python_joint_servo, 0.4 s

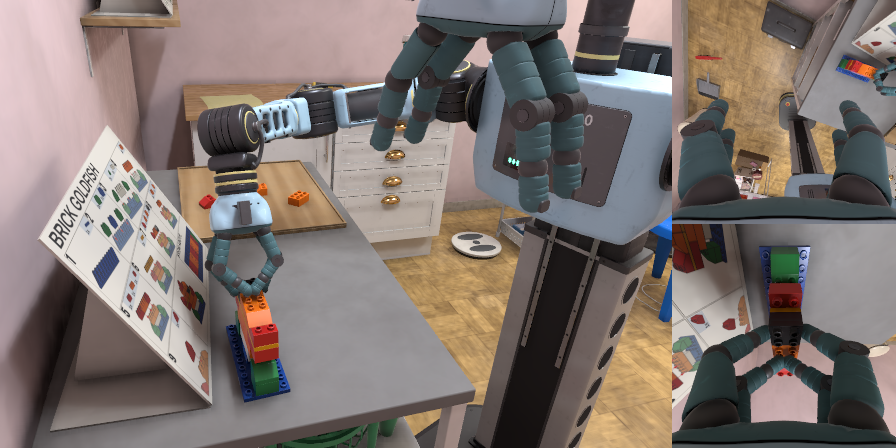R joints 73 43 -67 85 -90 80 55, 564 -157 115, 12 39 -91, -95 30 1, 25, tips 18 -19 129, 19 22 131, -19 5 126, -19 -6 126. L joints 127 6 -113 26 -57 115 -70, 559 165 405, 0 0 -100, 0 -100 0, 112, tips 19 66 131, 19 -66 131, -19 -66 131, -19 66 131. Torso joints 679. Base. Camera 837 367 511, -56 -69 -45, -79 61 4
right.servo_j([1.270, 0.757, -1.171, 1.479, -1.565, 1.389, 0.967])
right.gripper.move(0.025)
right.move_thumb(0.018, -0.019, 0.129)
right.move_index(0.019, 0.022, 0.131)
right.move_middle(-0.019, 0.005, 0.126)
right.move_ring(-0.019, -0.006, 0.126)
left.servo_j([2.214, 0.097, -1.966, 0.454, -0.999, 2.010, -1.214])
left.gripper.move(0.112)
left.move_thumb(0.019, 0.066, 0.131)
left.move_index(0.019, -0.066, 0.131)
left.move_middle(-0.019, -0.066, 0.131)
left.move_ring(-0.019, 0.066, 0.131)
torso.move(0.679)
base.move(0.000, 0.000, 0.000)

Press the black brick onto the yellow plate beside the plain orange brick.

right.servo_j([1.267, 0.769, -1.166, 1.493, -1.561, 1.386, 0.967])
right.gripper.move(0.010)
right.move_thumb(0.018, 0.002, 0.121)
right.move_index(0.019, -0.012, 0.114)
right.move_middle(-0.019, -0.009, 0.118)
right.move_ring(-0.019, 0.008, 0.117)
left.servo_j([2.219, 0.102, -1.964, 0.465, -0.997, 2.009, -1.209])
